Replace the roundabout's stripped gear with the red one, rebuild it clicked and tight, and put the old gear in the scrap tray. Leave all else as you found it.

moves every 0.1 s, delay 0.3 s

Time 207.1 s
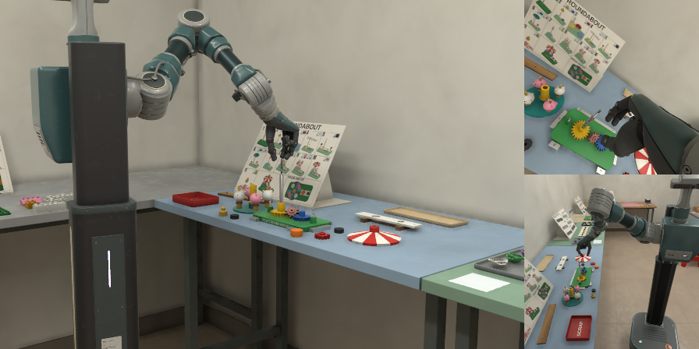C509 R517564705499599514580493559035t515522625i524572626m506572625r490540566l479539560e457471731

R506534492516515498500
R505535497516514498500
R504535501516513498500
R504533504514511497500
R503529504512509496500
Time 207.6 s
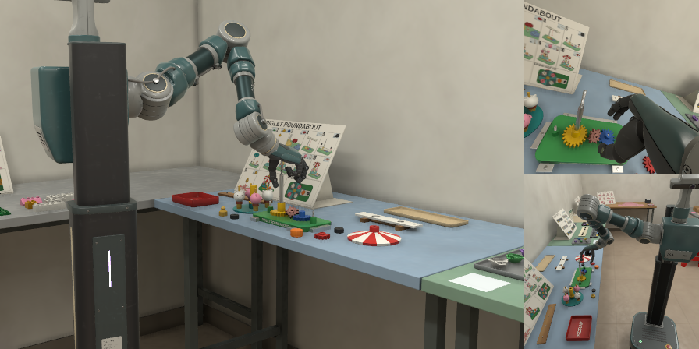C509 R521582700507591541593479529053t515513625i524581625m506581625r490540566l479539560e484482720

R501521503509507497500
R500510501
R499502501
hold
hold
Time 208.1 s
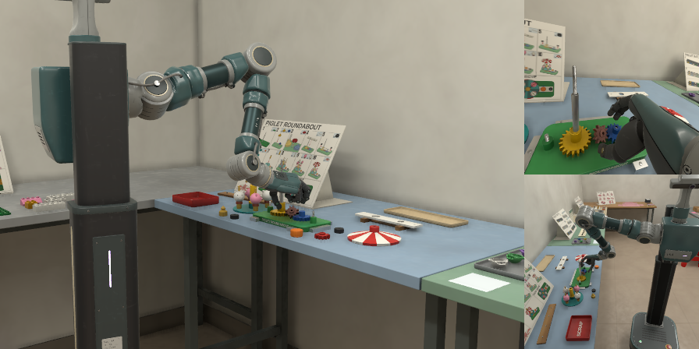C509 R523594703519581555595471510054t515513625i524581625m506581625r490540566l479539560e498496712

hold
R501506503
R501513507e507506492
R502516509e511505485
R502514508e512503482
R500508504e508502488
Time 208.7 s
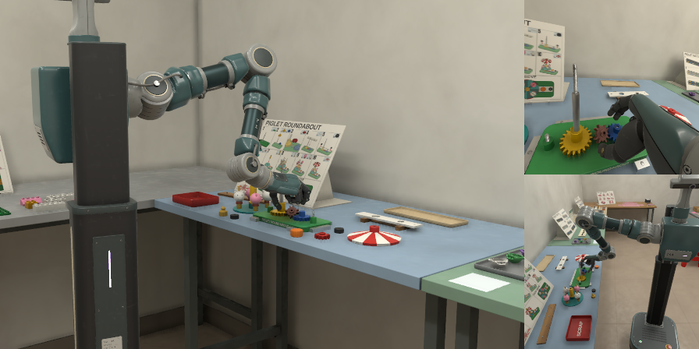C509 R524596704518581555595471511054t515513625i524581625m506581625r490540566l479539560e499497711

R499502501
hold
Rt500499500
hold
hold
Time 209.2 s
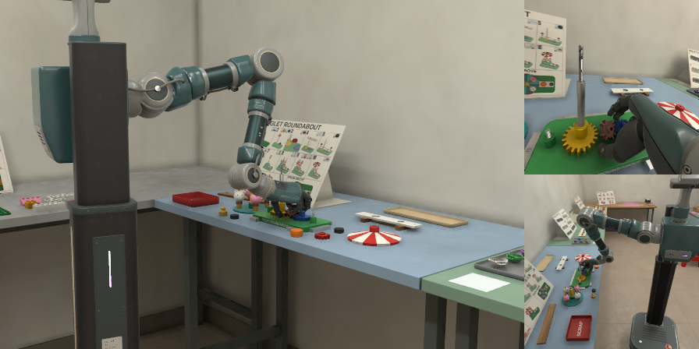C509 R524601707518581555595471511053t515513625i524581625m506581625r490540566l479539560e502497706

hold
R498500500t499499500
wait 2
R499500500t499498499
hold
Rt500504500i500495500m500495500
Rt500505501
Rt500505501i500495500m500495500
Rt500504500i500495500m500495500
Rt500504500i500495500m500495500
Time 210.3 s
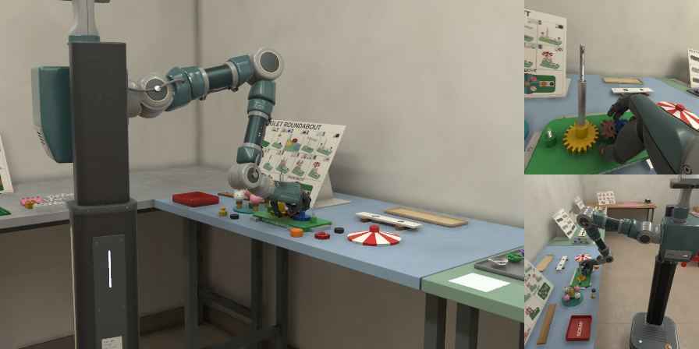C509 R524601707518581555595471511047t515515624i524578626m506577625r490540566l479539560e502498706

Rt500504500i500495500m500495500
Rt500504500i500495500m500495500
Rt500501500i500495500m500495500
Ri500494500m500500499
Ri500494500
